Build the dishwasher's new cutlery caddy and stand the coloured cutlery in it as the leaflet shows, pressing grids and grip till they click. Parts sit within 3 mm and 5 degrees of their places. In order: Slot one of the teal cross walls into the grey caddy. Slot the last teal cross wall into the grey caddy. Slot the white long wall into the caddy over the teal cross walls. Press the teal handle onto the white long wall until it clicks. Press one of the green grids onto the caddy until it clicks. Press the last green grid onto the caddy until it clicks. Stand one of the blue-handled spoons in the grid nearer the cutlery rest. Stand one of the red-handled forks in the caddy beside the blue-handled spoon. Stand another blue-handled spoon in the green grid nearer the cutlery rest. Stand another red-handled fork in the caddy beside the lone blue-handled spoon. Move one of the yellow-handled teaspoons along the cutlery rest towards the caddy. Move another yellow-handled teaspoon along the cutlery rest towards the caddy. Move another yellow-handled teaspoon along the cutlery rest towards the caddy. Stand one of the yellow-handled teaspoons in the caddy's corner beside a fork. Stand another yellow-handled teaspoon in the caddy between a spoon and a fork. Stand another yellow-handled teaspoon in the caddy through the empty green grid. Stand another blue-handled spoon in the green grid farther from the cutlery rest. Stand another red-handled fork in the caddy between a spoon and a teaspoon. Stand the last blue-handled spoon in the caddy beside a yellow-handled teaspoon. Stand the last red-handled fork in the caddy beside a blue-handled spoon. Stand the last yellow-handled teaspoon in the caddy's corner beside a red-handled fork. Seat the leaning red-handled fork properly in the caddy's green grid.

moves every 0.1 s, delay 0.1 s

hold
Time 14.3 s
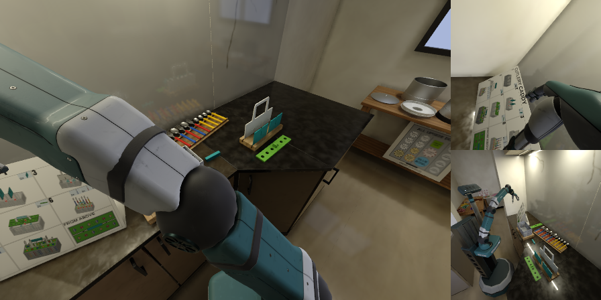C543 R389555302500600500404500528096t515488623i524605624m506606625e492549276

hold
Ri501500500
Ri502500500m501500500
Rm502500500
Rm502500500
hold
Ri501500500
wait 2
R500498500
R500495500e500495500
R500490500e502487500
R501484500e501482500
R501480500e500481500
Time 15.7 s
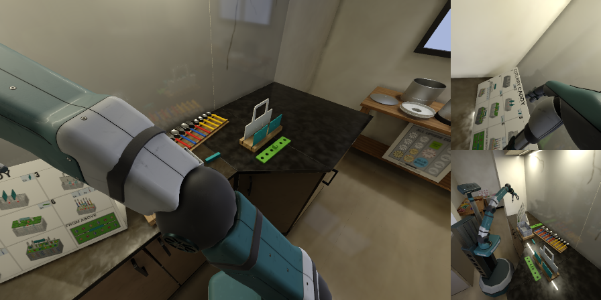C543 R389555302500600500404500528096t515488623i524605624m506606625e491549276

R500476500e496483501
R500474500e493485502
R500477500e496483501
R500480500e500480500
R500480500e501479500
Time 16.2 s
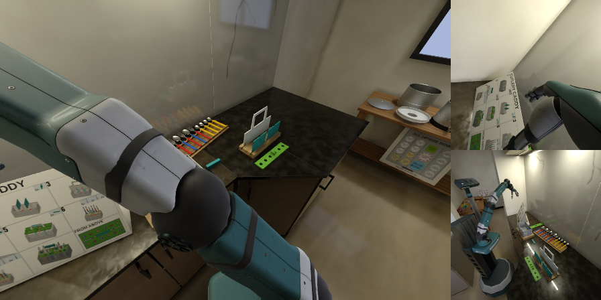C543 R390554302500600500404500528096t515488623i524605624m506606625e490550277

R500479500e500479500
R500479500e500480500
R500480500e501479500
R500480500e501479500
R500479500e500480500
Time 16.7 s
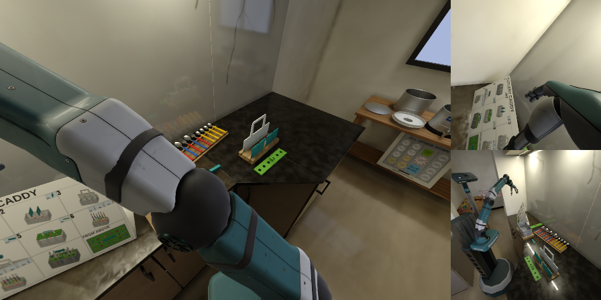C543 R389554302500600500404500528096t515488623i524605624m506606625e490551277

R500478500e499480500
R501479500e500479500
R501480500e501480500
R500481500e502479500
R500481500e501479500
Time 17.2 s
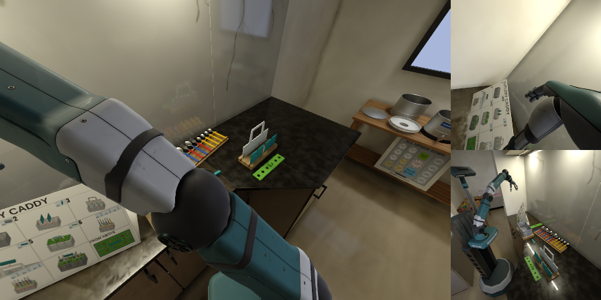C543 R389554302500600500404500528096t515488623i524605624m506606625e490551277

R500480500e500480500
R500480500e500480500
R500480501e500480500
R501480500e501479500
R501482500e503477499
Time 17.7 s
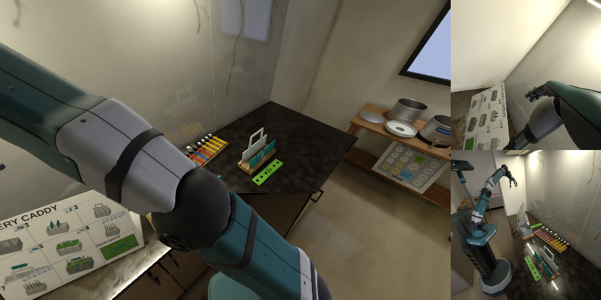C543 R390554302500600500404500528096t515488623i524605624m506606625e490550277

R500487500e507476498
R500492500e505484499
hold
hold
hold
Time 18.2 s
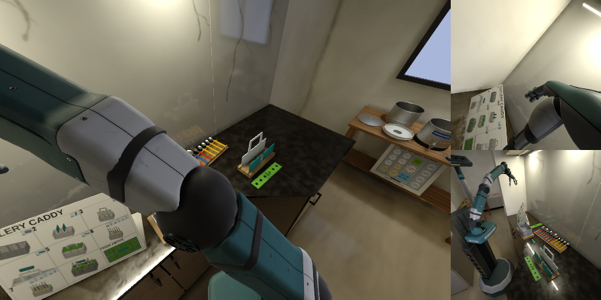C543 R389556302500600500404500528096t515488623i524605624m506606625e492549276

B500500494
B500500480
R501500502 B500500462
B500500447
B500500439
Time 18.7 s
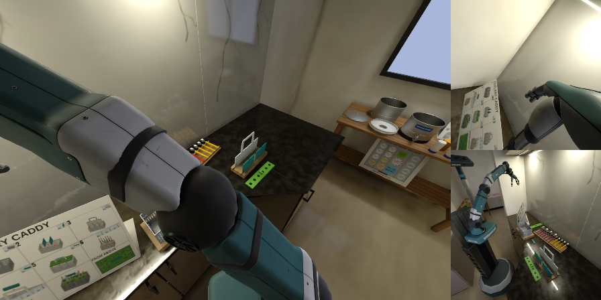C543 R390556302500600500404500528096t515488623i524605624m506606625e492549276

R501499500 B500500437
B500500441
B500500449
B500500463
R500500499 B500500481
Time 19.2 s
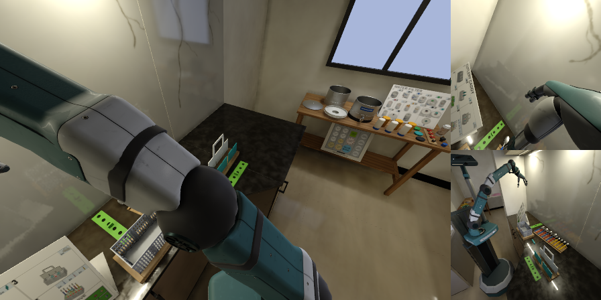C544 R390555302500600500404500528096t515488623i524605624m506606625e492549276

B501500491
R500500498 B505500486
R500499501 B510500471
R501500504 B515499455
B519499444
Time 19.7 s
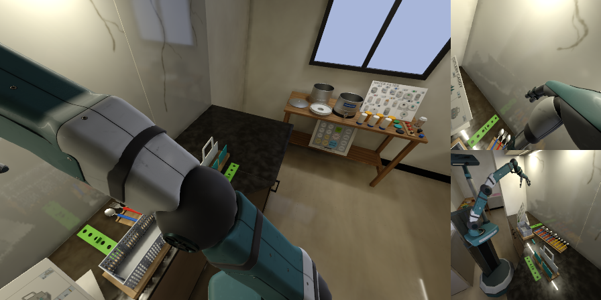C543 R390556302500600500404500528096t515488623i524605624m506606625e492549277

R501499501 B522499437
B523499432
B523498430
R501500501 B523499432
B521499439
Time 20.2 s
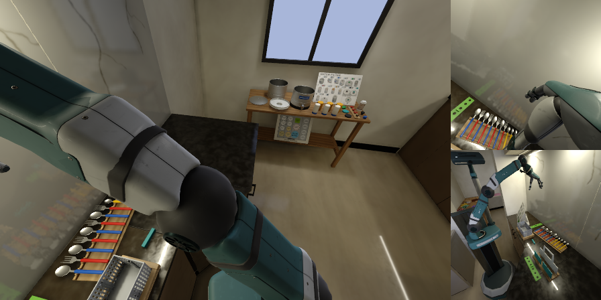C544 R390556302500600500404500528096t515488623i524605624m506606625e492549276

R501499499 B518499447
B514499458
R500499499 B509500473
R500499498 B504500488
R500500496
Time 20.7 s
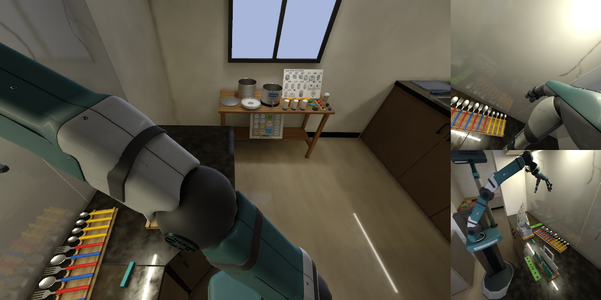C544 R390555302500600500404500528096t515488623i524605624m506606625e491549276

hold
hold
hold
hold
hold
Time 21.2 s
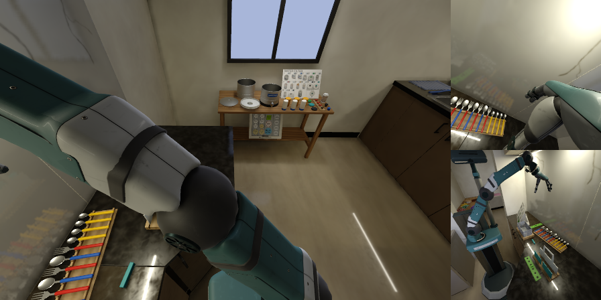C543 R390556302500600500404500528096t515488623i524605624m506606625e492549276

R504507505498504499500t500509501i500487501m500491500
R509515510495508498500t500511501i500485501m500488500
R512521514493512498500t500513501i500487500m500488500
R514525516492514498500t500512500i500489500m500488500
R514526518492515497500t500512500i500488500m500488500
